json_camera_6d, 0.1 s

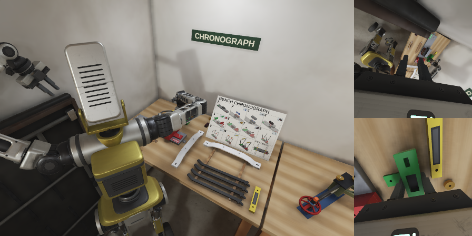R 33 2 1401, 1 79 61, 54 -52 66, 39. L -553 -123 797, 29 54 79, 32 -84 45, 26. Base. Camera 886, -1 -79 -61
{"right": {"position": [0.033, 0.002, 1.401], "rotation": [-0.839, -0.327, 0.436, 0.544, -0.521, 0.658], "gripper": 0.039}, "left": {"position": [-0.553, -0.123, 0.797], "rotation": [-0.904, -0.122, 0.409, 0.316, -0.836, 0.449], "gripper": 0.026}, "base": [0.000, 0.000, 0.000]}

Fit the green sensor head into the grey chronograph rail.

{"right": {"position": [0.033, -0.004, 1.397], "rotation": [-0.839, -0.327, 0.436, 0.544, -0.520, 0.658], "gripper": 0.029}, "left": {"position": [-0.553, -0.123, 0.797], "rotation": [-0.904, -0.122, 0.409, 0.316, -0.836, 0.449], "gripper": 0.026}, "base": [0.000, 0.000, 0.000]}
